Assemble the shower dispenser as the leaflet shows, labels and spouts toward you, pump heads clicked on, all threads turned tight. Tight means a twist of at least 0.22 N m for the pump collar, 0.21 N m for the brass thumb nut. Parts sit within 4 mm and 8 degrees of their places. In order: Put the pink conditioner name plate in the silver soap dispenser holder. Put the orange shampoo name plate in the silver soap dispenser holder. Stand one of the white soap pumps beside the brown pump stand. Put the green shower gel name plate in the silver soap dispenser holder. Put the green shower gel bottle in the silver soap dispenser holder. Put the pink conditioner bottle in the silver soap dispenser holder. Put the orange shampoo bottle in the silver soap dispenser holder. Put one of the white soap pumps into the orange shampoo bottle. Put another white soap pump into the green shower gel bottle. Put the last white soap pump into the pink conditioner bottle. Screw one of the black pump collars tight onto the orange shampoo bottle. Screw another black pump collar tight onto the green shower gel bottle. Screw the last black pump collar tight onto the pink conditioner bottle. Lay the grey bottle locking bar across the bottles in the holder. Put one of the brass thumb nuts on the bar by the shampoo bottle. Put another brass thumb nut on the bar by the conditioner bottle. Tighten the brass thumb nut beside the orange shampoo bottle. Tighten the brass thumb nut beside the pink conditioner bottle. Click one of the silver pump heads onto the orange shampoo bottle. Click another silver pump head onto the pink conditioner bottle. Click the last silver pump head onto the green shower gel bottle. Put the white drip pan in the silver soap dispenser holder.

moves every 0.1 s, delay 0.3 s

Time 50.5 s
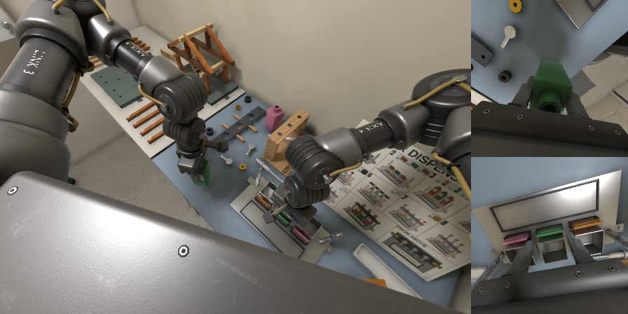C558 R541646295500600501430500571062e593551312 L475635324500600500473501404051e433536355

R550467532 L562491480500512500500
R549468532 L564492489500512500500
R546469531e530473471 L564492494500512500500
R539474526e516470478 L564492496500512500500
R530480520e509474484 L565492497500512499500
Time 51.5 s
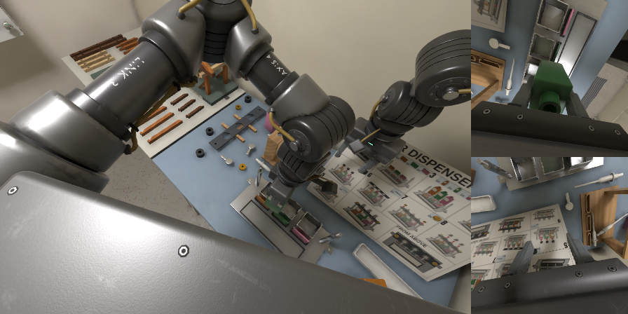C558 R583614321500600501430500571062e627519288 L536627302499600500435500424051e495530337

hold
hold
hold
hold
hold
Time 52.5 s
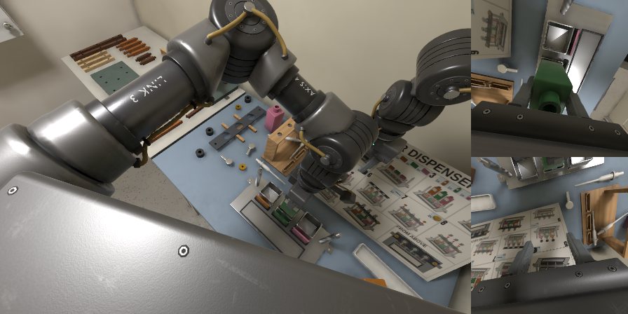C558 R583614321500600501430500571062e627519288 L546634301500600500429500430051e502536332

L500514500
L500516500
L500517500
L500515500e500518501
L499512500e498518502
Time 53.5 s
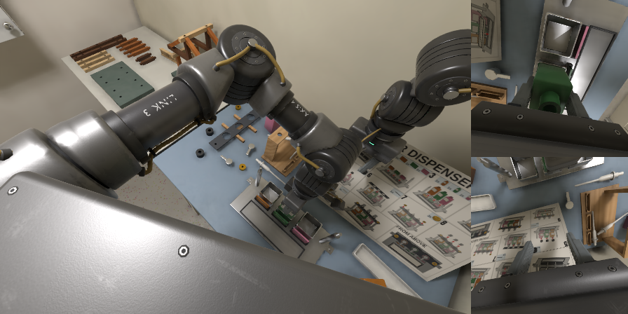C558 R583614321500600501430500571062e627519288 L546646301499600500428499430052e503547332

hold
hold
hold
hold
hold
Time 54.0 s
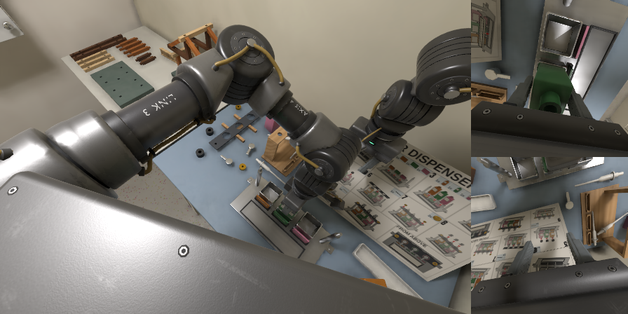C558 R583614321500600501430500571062e627519288 L546646301499600500429500430059e503548332

L500497500
L500483500
L498466500
L490453503
L480449506
L474456508
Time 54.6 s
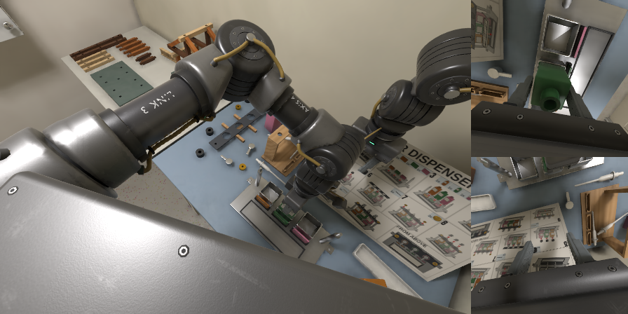C558 R583614321500600501430500572062e627519288 L546642301499600500428500430059e503546332

L474468508e478467509
L484483505500500501500
L494494502
hold
L501500500
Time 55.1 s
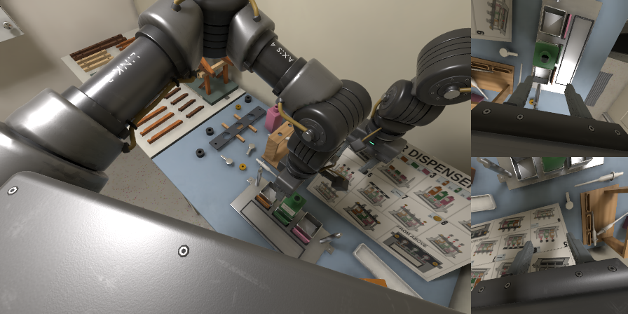C558 R583613321500600501430500571062e628519288 L536621304500600501428500430059e494528338

B500500501
B500500509
B500500525
L499500500 B500500543
R497500502 B500500557
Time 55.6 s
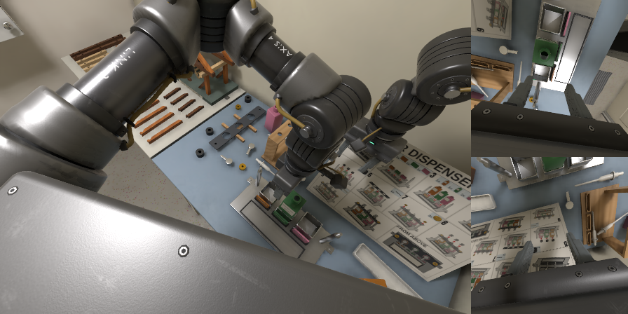C558 R583613321500600501430500571062e627519288 L535620305499600500428499430059e492525338

L497500502 B500500565
B500500569
B500500568
R500499499 B500500561
B500500549
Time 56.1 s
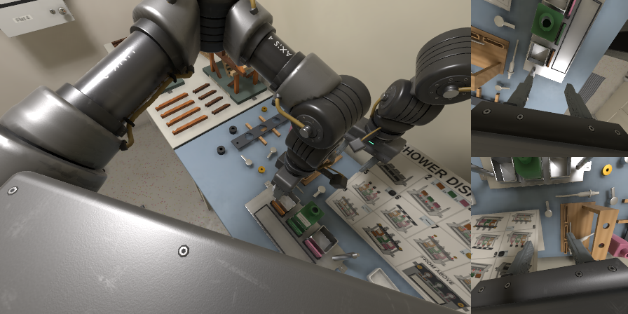C558 R583613322500600501430500571062e629519284 L535620305499600500428499430059e495525338

B500500533
R501500499 L501500499 B500500515
R503500498
hold
hold
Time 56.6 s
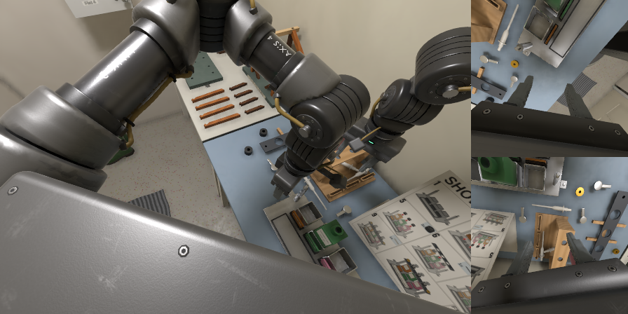C558 R583613322501600501430500572062e628519287 L535620305499600500428500430059e493525338

R499500500
hold
hold
hold
hold
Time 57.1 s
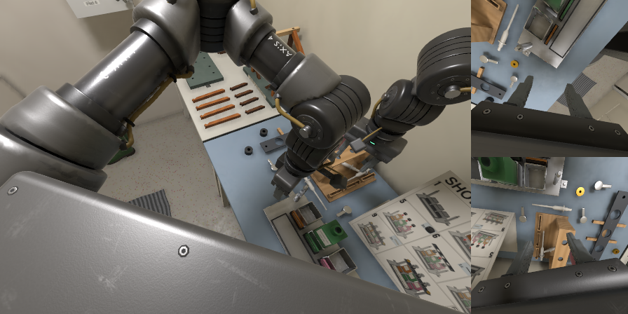C558 R583613321500600501430500572062e627519288 L535620305499600500428499430059e492525338

R506505514500492500504
R511510529500483500500
R516515544500475500500
R519518551500470500500
R522520556500467500500e475511523
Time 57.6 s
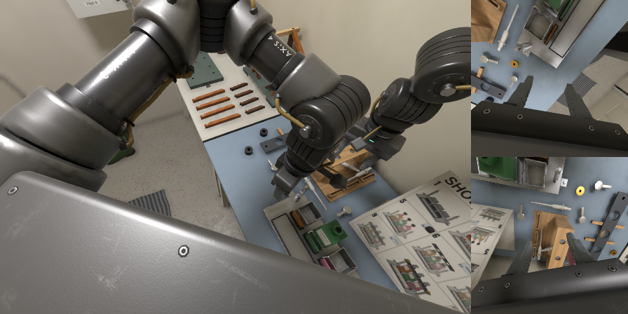C558 R585615325500600501425500566062e627520289 L535620305499600501428500430059e492525338

R522520556500466500500
R522518557501466499500e466520527
R520519554501468500500e463529527
R516519544501474500500e465531523
R512518532501481500500e469532518
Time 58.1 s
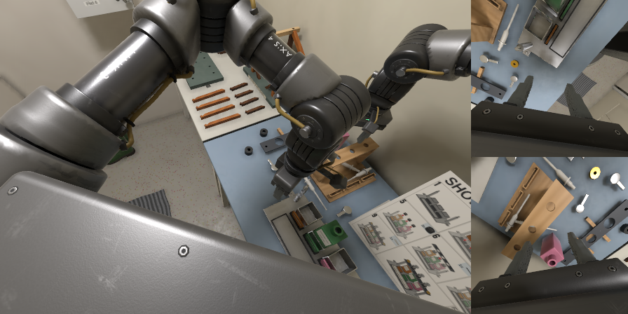C558 R595624352500600499401500516066e617526299 L535620305499600500428500430059e492525338

R506511517501490499500
hold
hold
R500499499500500500500
R500500500
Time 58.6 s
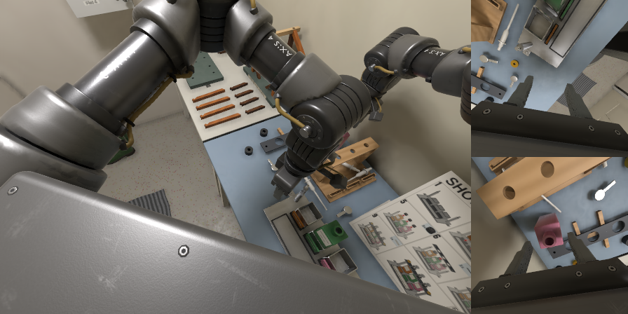C558 R602632369500600500402500482066e600540309 L535620304499600500428499430059e492525338

hold
R500503500
R500513501
R501526501e493524504
R500531501500499500500e491530503
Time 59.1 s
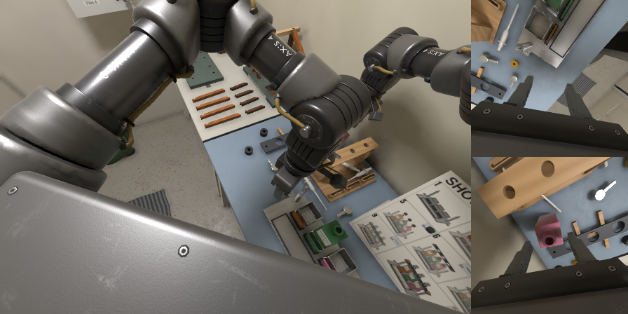C558 R602632369500600500402500482066e600540309 L535620305499600500428499430059e492525338

R500529501e492524502
R500521500e494517501
R500514499
R499507500
hold
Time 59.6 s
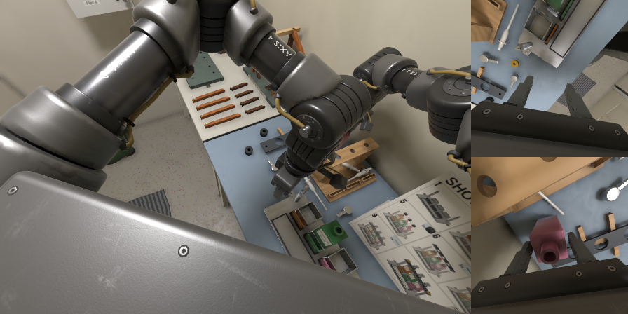C558 R602645369500600499402500481066e596551311 L535620305499600500428499430059e492525338

R500500500
hold
hold
R500499500500500500497
hold
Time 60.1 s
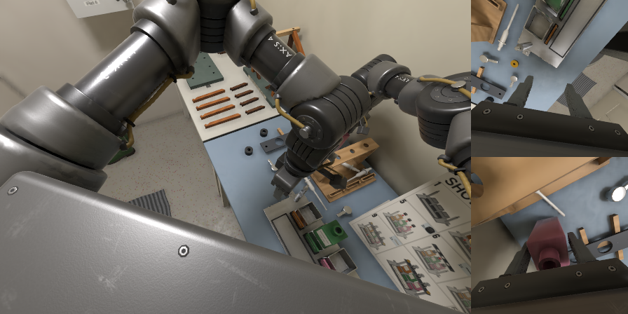C558 R602648369500600500402500481066e595554311 L535620305499600500428499430059e492526338

R499500500500500499497
hold
R500500500500500500497
hold
R500500500500500500497
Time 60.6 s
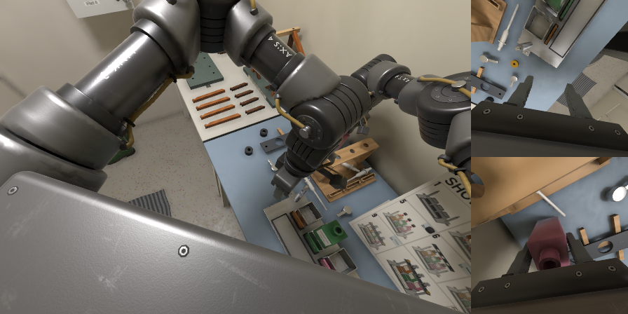C558 R602648369501600500402501481061e595554311 L535620305499600500428499430059e492525338

hold
R500500500500500500497
hold
R500500499500500500497
hold
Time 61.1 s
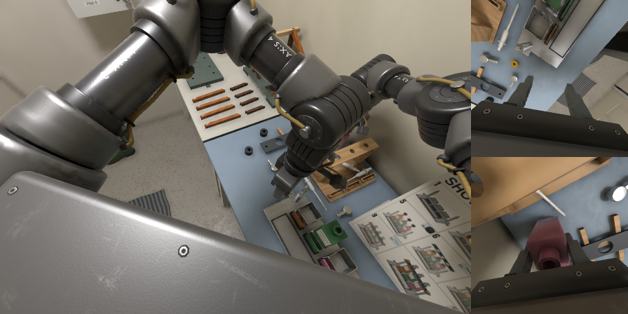C558 R602648369500600500402500481052e595554311 L535620305499600500428499430059e492525338

R500500500500500500497
hold
hold
R499500500500500500497
hold
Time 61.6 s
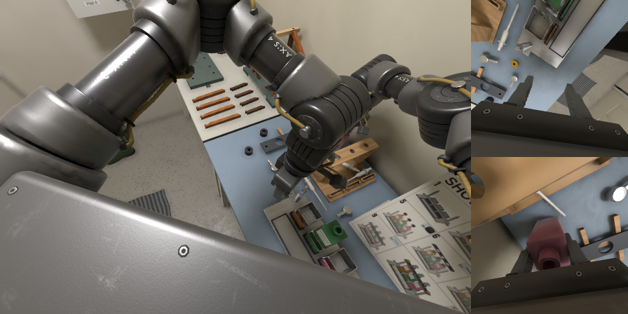C558 R602648369500600500402500481052e595554311 L535620305499600500428499430059e492525338

R498498499 L498500500
R490488498 L488500504
R479476498 L475500508
R467464497 L463499511
R459457495 L458499512
R456452494 L461500511
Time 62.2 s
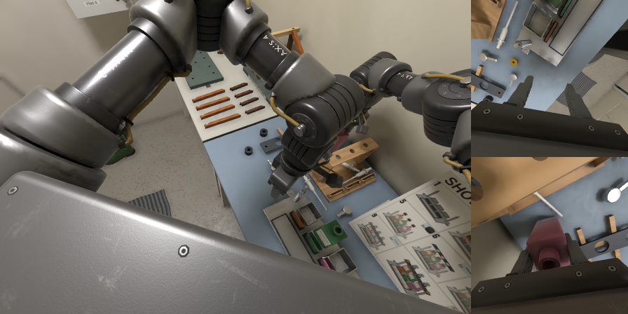C558 R599645369500600500402500481052e595553311 L532620306499600500428500430059e490525339

R455452494 L469500508
R456452494 L483500505
R456453494e481463500
R456453494e477459498 L500500500
R456453494e472459497
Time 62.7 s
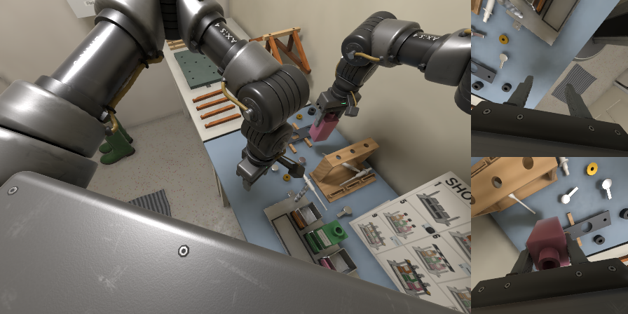C558 R578622367501600500402501481052e597535310 L514620311499600500428500430059e475525347

R456453494e469461496
R455453494e465462494
R456453494e464466493
R456453494e462468490
R458454495e460470488
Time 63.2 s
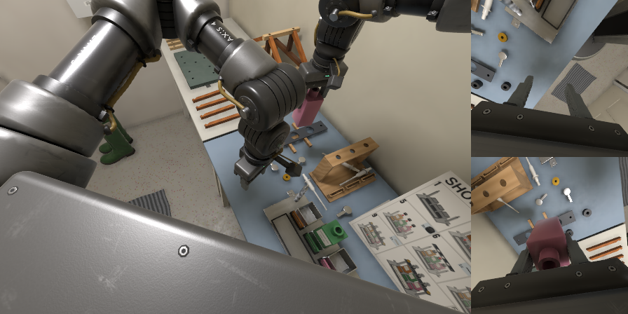C558 R555598364501600500402501481052e584515310 L514620311499600500428499430059e474525348

R461458495
R467465496
R475474497e473484489
R487486499e485489492 L500500500
hold
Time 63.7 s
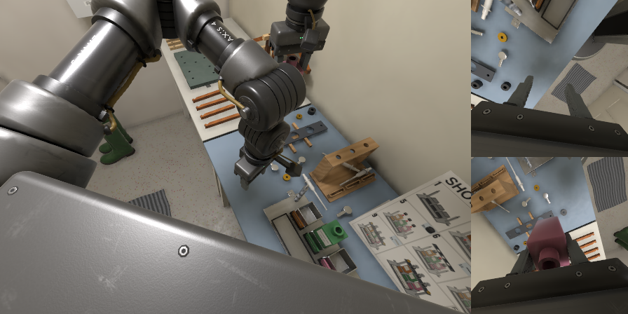C558 R533574361501600500402501481052e564499305 L514620311499600500428499430059e474525348

hold
hold
hold
hold
hold
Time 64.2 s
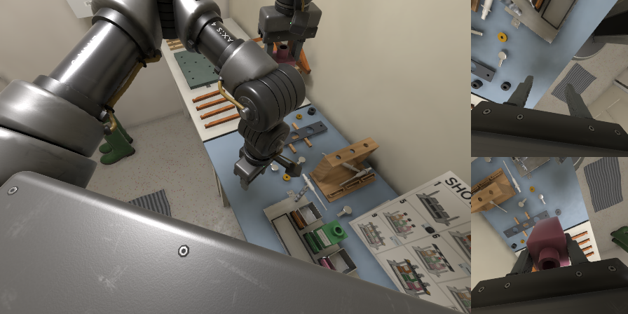C558 R528569361500600500402500481052e556495302 L514620311499600500428499430059e474525348

L499500499
hold
hold
hold
hold
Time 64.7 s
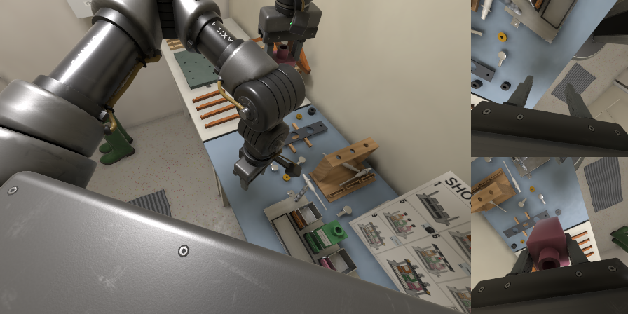C558 R529569361500600500402500481052e556495302 L514620311499600500428500430059e474525348

B500500496
B500500489
B500500481
B500500473
R502499499 B500500466
L501500500 B500500458
B500500451
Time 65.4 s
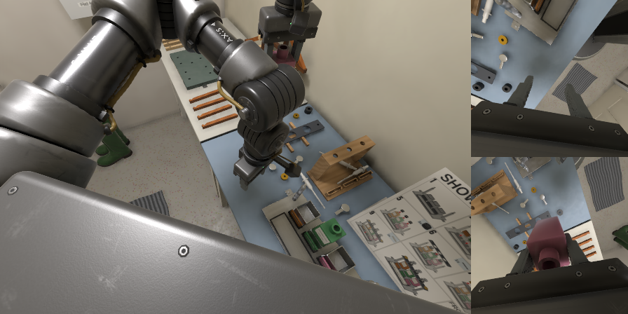C558 R529569361500600500402500481052e556495302 L514620311499600500428500430059e474525348

R501500499 B500500445
L501499499 B500500440
B500500434
R501499499 B500500429
L501500500 B500500425
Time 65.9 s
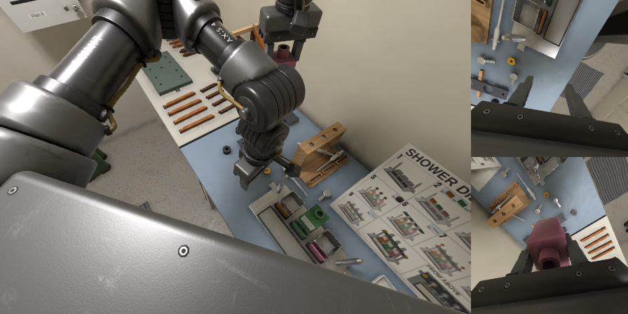C558 R529569361500600500402500481052e556495302 L514620311499600500428500430059e474525348

B500500421
R501500500 B500500418
B500500415
B500500414
R500499499 B500500413
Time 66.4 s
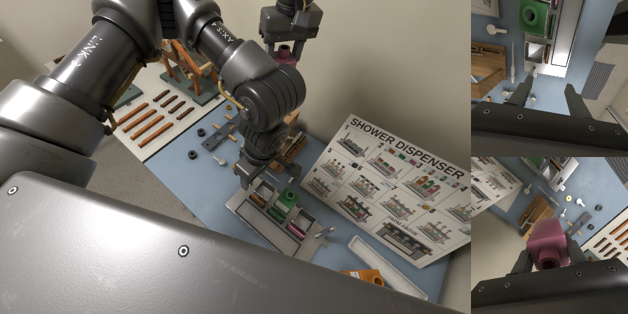C558 R529569361500600500402500481052e557495302 L514620311499600500428499430059e474525347

B500500413
B500500413
B500500414
B500500417
B500500420
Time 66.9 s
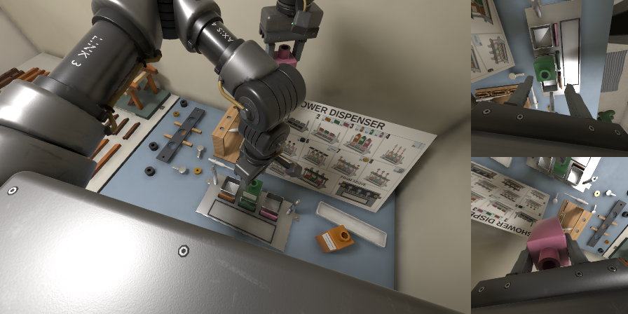C558 R529569361500600500402500481052e557495302 L514620311499600500428499430059e474525347

B500500423
B500500427
B500500432
B500500437
B500500444
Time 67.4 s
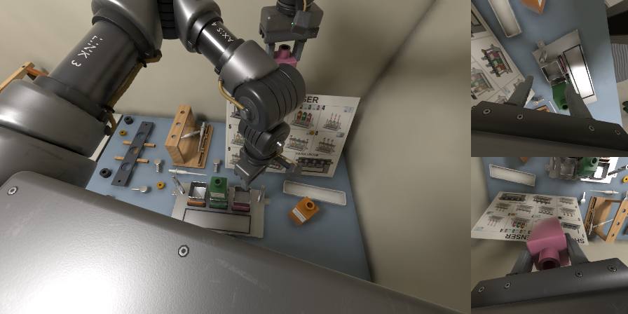C558 R529569361500600500402500481052e557495302 L514620311499600500428499430059e474525347

B500500450
R498500500 B500500457
B500500464
L499500500 B500500471
R499499500 B500500479
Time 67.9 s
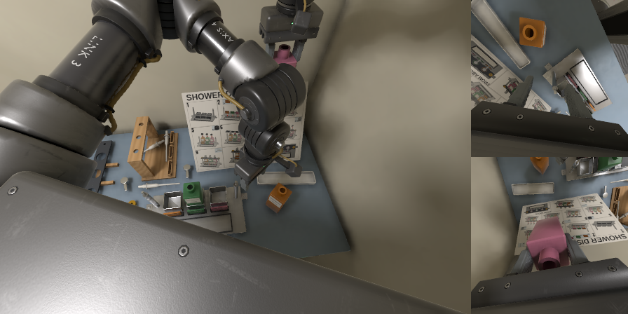C558 R529569361500600500402500481052e556495302 L514620311499600500428499430059e474525348

B500500487
R498500500 L498500500
B494500499
B484500501
B472500500
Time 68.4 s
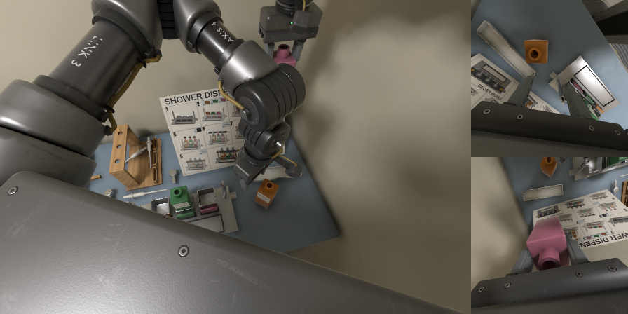C558 R529569361500600500402500481052e556495302 L514620311499600500428499430059e474525348

B462500500
R499496494 B452500500
B443500500
B438500500
B434500500
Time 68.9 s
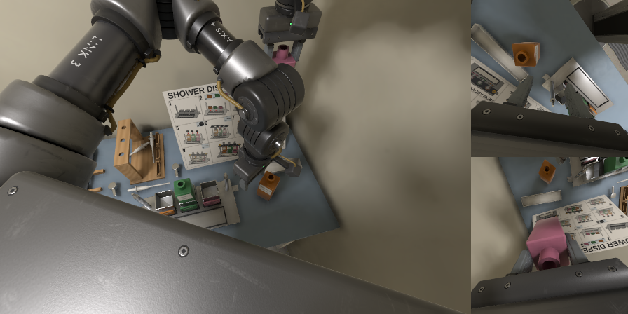C558 R528570361500600499402500481052e556495301 L513620311499600500428499430059e473525347

B432500500
B431500500
B432500500
B436500500
B443500500
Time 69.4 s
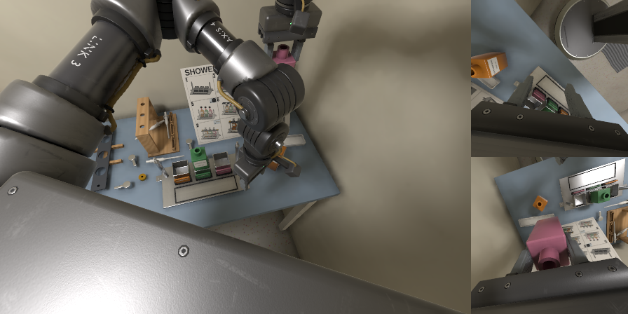C558 R529569361500600500402500481052e556495302 L513620311499600500428499430059e474525348

B450500500
B459500500
B470500500
B482500500
B493500501
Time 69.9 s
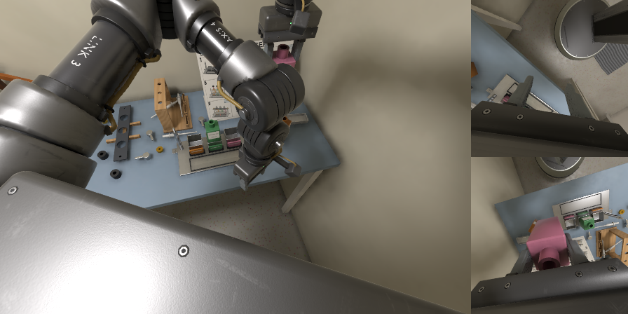C558 R529569361500600500402500481052e556495303 L514620312499600501428500430059e474525349

B499500507
B501500519
R499501501 B500500533
B500500545
R495498498 L497499498 B500500556
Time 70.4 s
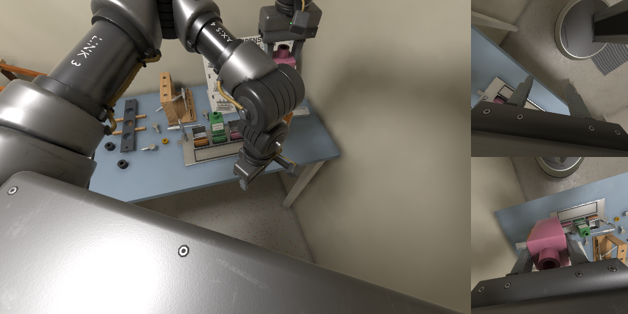C558 R529569361500600500402500481052e556495302 L513620312499600501428500430059e474525348

B500500565
L499500501 B500500572
B500500576
B500500578
B500500580
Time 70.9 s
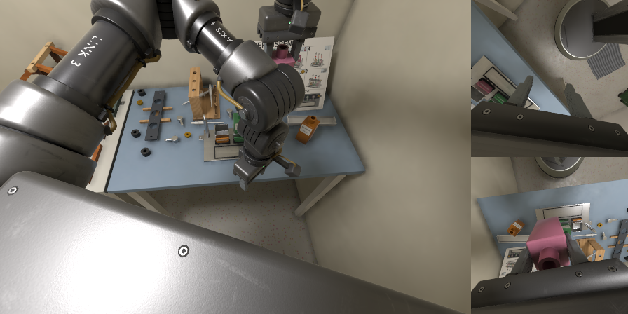C558 R528569361500600500402500481052e556495302 L513620312499600500428500430059e474525348

B500500579
B500500574
B500500568
B500500559
B500500550
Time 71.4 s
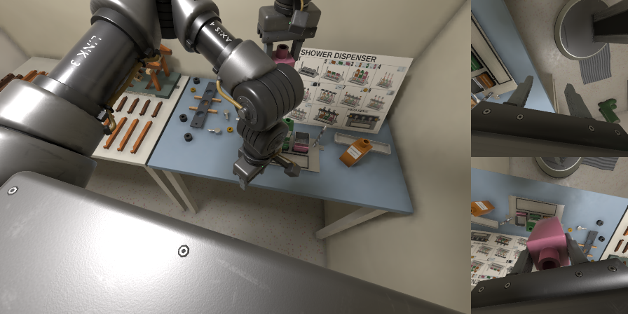C558 R528569361500600500402500481052e556495302 L513620312499600500428499430059e473525348

B500500538
L501500499 B500500526
R502500499 B500500513
R503500499 L502500499
hold
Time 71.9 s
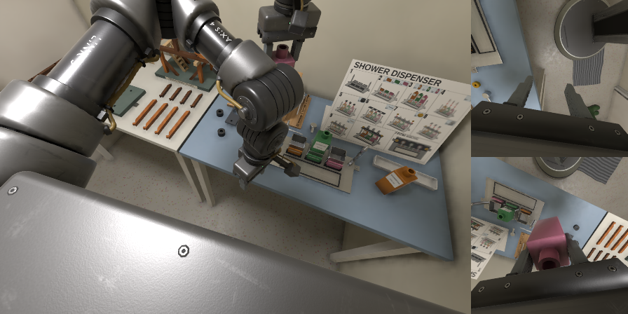C558 R528569361501600500402500481052e556495302 L513620311499600500428500430059e474525348

hold
hold
hold
R511504498500512500500
R526508497500525500500e529501502
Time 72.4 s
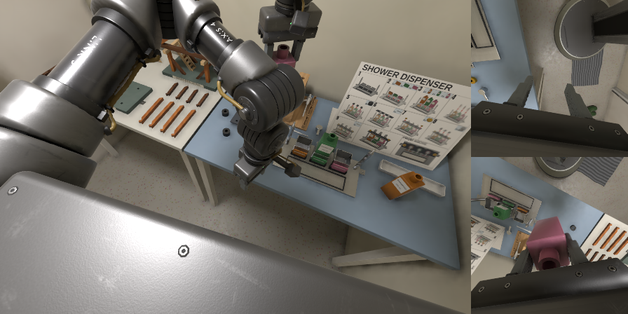C558 R528569361500600500402500481052e556495302 L513620311499600500428499430059e473525348

R539511495500536500500e541501501
R546513494500543500500e546501499
R548515493500546500500e548505499
R548516493500548500500e547506497
R548515493500549500500e545507495
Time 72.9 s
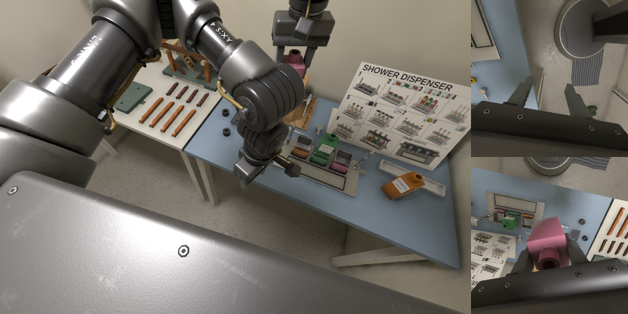C558 R538572360501600500401501512052e566495303 L514620311499600500428500430059e474525348

R549515493500549500500e542509494
R550515493500549500500e539508492
R549515493500549500500e537510491
R549515493500549500500e537514492
R548516493500548500500e534512490
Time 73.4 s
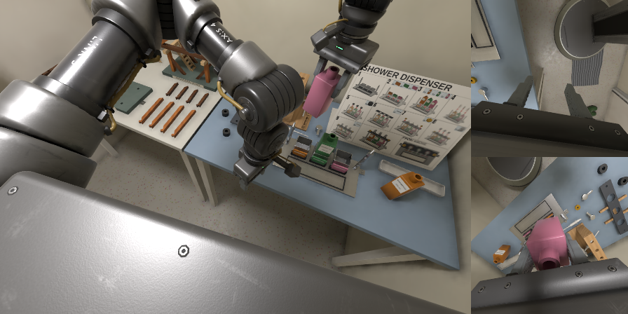C558 R563580356500600500444500583052e590499300 L513620311499600500428500430059e474525348

R549515493500548500500e531510489
R547516493500548499500e529513490
R544522494500548499500e528520492
R538530495500548500500
R527539497500548500500
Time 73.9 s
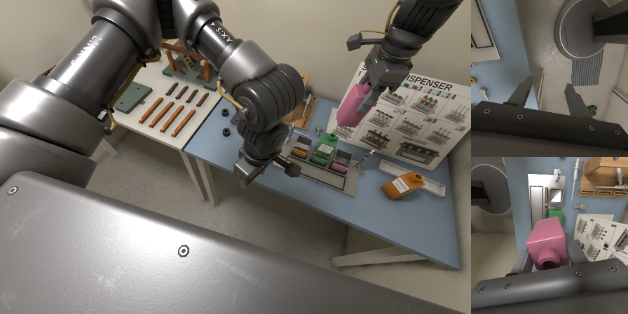C558 R588588352500600500528500596052e609504295 L513620311499600500428500430059e473525348

R516545498500548500500
R507550499500548500500
R502550500500548500500e506538506
R500548500500546500500e503537506
R499545500500543500500e501534505
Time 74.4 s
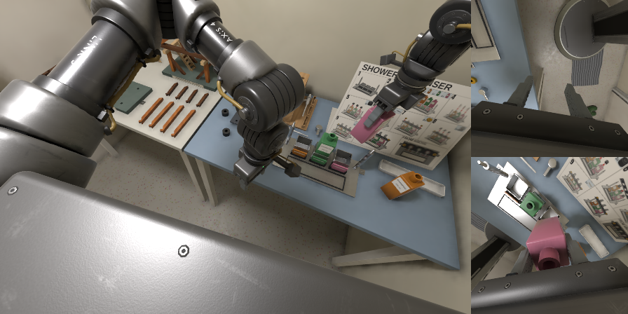C558 R605606350500600500592500540052e621519293 L513620311499600500428499430059e473525348

R499538500501533500500e501529503
R500528500501522499500
R500515500500512500500
R499506499500504500500
hold
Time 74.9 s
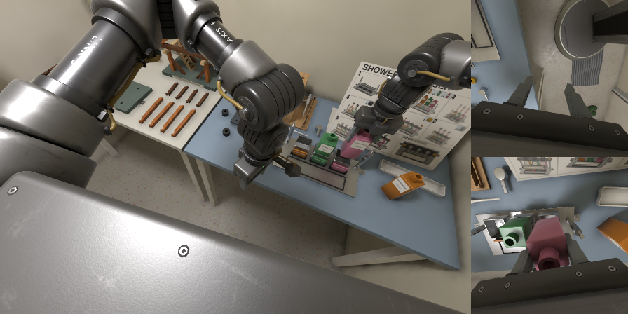C558 R606630350500600500594500465052e623538296 L513620311499600500428499430059e474525348

hold
hold
hold
R500501499
R499503499
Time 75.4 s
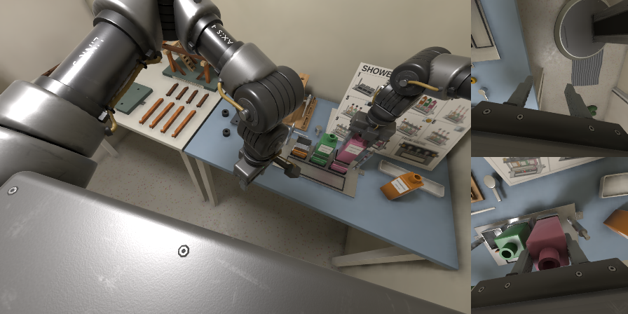C558 R606635350500600500589500455052e623542296 L513621311499600500428499430059e474526348

R499505499
R499507500
R500511500
R500514500
R500516500
R500517500
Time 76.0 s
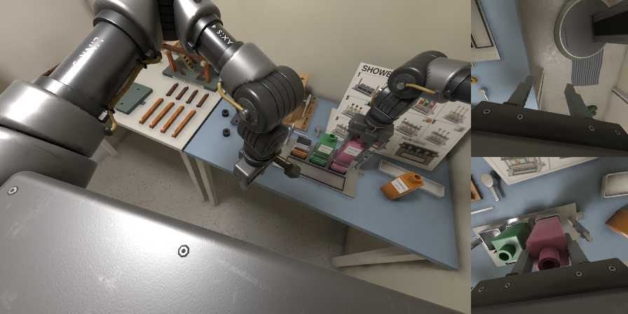C558 R606638349500600500589500455052e623544296 L513621311499600500428499430059e474526348

R500515500
R500512499
R500506500
hold
hold
